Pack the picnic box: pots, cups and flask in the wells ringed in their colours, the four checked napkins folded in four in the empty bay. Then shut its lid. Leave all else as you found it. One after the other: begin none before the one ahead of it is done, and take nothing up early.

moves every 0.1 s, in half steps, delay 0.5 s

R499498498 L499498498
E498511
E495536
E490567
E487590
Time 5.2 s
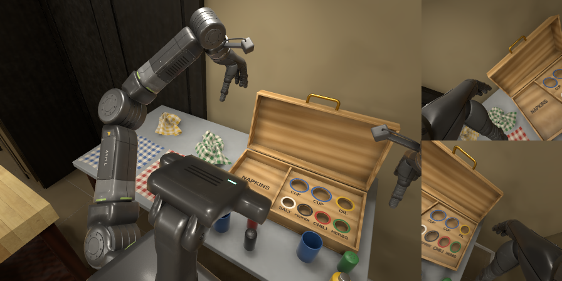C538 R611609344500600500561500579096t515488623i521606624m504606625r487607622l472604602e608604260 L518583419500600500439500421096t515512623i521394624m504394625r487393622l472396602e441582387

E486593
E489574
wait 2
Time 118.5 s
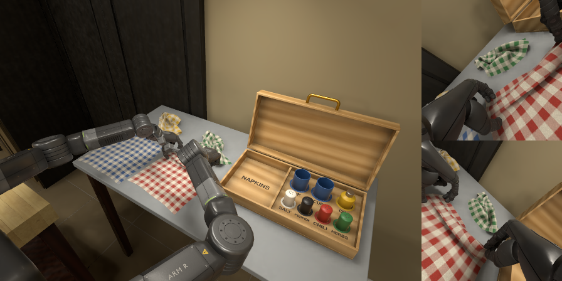C538 R495667418506599510540489591000t515536625i523547625m506548626r490543556l478542551e509621315 L456677452500600500426500433042t515482625i523425626m506425625r490459566l479461560e368628400

Lt500495500i500505500m500505500
Lt500496500i500504500
Li500504500
L499504498t500496500i500505500m500505500
Lm500505500
Lt500496500i500504500
Lt500496500i500504500m500505500
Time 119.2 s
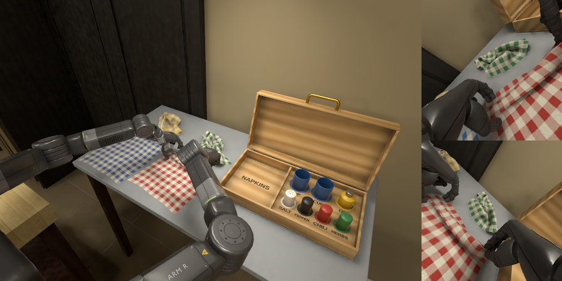C538 R495667418506599510540489591000t515536625i523547625m506548626r490543556l478542551e509621315 L456677452501600500426500433041t515482624i523426625m506426625r490459566l479461560e368628400

Lt500496500i500504500m500505500
Lt501496500i500504500
Lt501495500i500504500m500505500
Li500504500m500505500
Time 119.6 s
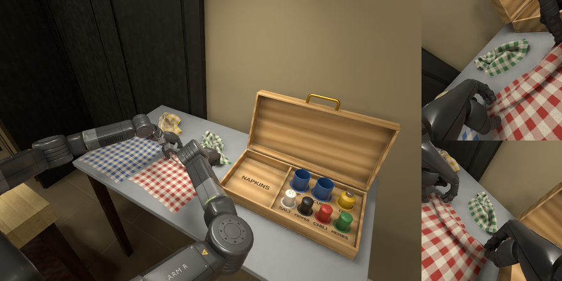C538 R495667418506599510540489591000t515536625i523547625m506548626r490543556l478542551e509621315 L456677452500600500426500433031t515478624i523432625m506433625r490459566l479461560e368628400

Lt500495500i500504500m500505500
Lt500495500i500504500m500505500
Lt500495500i500504500m500505500
Lt500495500i500504500m500505500
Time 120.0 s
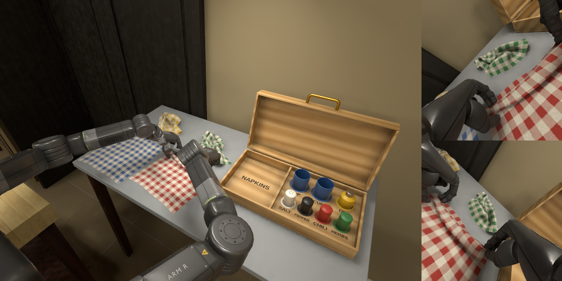C538 R495667418506599510540489591000t515536625i523547625m506548626r490543556l478542551e509621315 L456677452500600500426500433022t515475624i523436625m506438625r490459566l479461560e368628400

Lt500495500i500505500m500505500
Lt500495500i500505500m500505500
Lt500495500i500505500m500505500
Lt500494500i500505500
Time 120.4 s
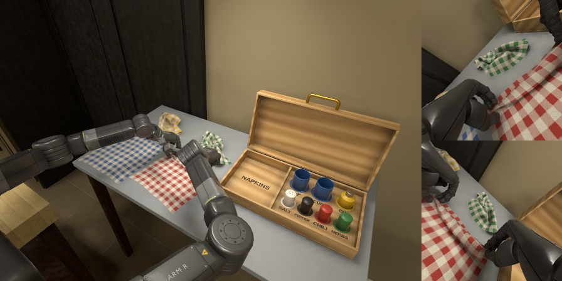C538 R495667418506599510540489591000t515536625i523547625m506548626r490543556l478542551e509621315 L456677452500600500426500433012t515470624i524441625m506444625r490459566l479461560e368628400

Li500505499
Lt501493498i499503499m500503498r500500499
Lt501486496i498506498m499506497r500500498l500499498
Lt502481493i497508497m499509495r500500497l501500497
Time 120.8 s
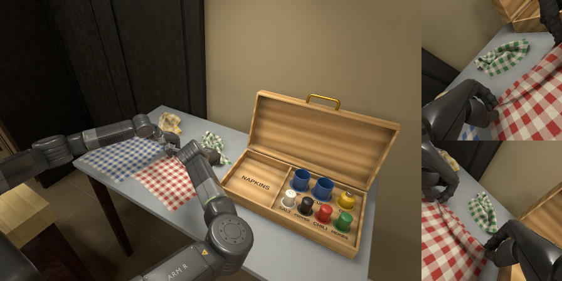C538 R495667418506599510540489591000t515536625i523547625m506548626r490543556l478542551e509621315 L456677452500600500426500433002t515465625i524446626m506450626r490459566l479461560e368628400

Lt502480493r500500497l501499497
Lr500500497l501499497
Lr500500497
Lr500500497l500500498
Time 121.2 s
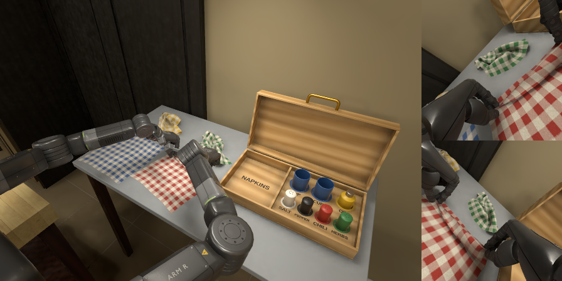C538 R495667418506599510540489591000t515536625i523547625m506548626r490543556l478542551e509621315 L456677452500600500426500433000t515465626i524450626m506451626r490459566l479461560e368628400

Lr500500497l500500498
Ll500500498
Lr500499497l500499498
R496494493501502497500 L496500495502500499500l500499498
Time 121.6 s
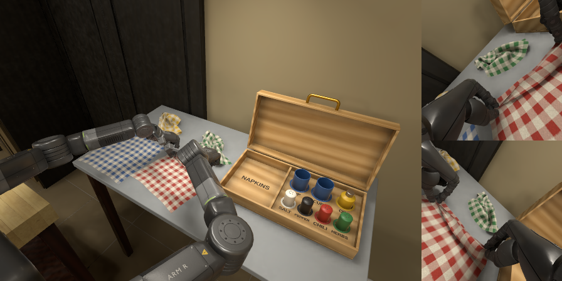C538 R495667418506599510540489591000t515536625i523547625m506548626r490543556l478542551e509621315 L456677452500600500426500433000t515464625i523451625m508451626r490459563l479460556e368628400

R490488485505502496500 L492490493505500497500
R484482477505504493500 L488478488508502494500r499499499l500499499
R479478470506504490500 L486468485509502491500r499499499l500499499
R475478468506506490500 L482466482509502491500
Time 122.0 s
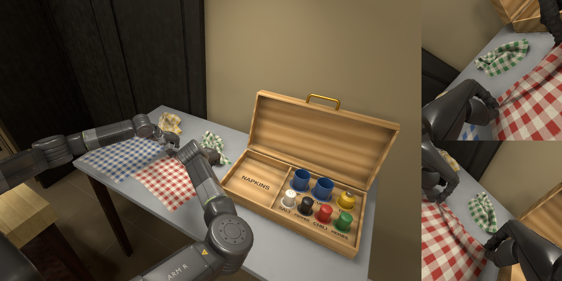C538 R495667418506599510540489591000t515536625i523547625m506548626r490543556l478542551e509621315 L456677452501600500426500433000t515464625i523451625m508451626r490459559l479460553e368628400

R475482468507506492500 L481468480509502491500r500499499
R473486469508506494500 L479470479509502491500
R474490466508506494500 L478474477509502491500
R472494467506506495500 L477476476509502491500
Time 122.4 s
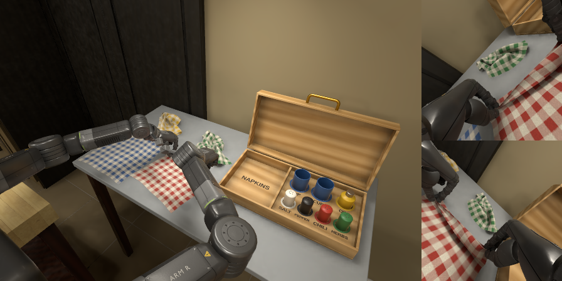C538 R493664415510599512542485590000t515536625i523547625m506548626r490543556l478542551e510621314 L455674450503600504425505434000t515464625i523451625m508451626r490458557l478458551e364628400

R472496465508506494500 L473480473509502491500
R472500465508504494500 L471484472509502491500
R472502467508504494500 L472488471509502491500
R472504469508506494500 L472494471510502493500
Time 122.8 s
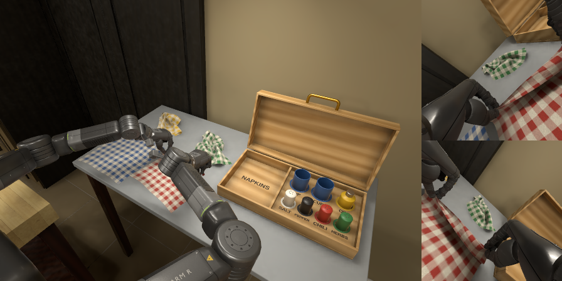C538 R488661408516597518544477587000t515536625i523547625m506548626r490543556l478542551e512621311 L451668447510599511425515435000t516464625i523451625m508451626r490457556l478458551e354629401

R472508469508506494500 L472498471510502493500
R472512469508506494500e496496506 L472502471509500491500e456506488
R472514469508506494500e499468516 L472506471509502491500
R473514469508506494500e496446524 L473512473509502491500
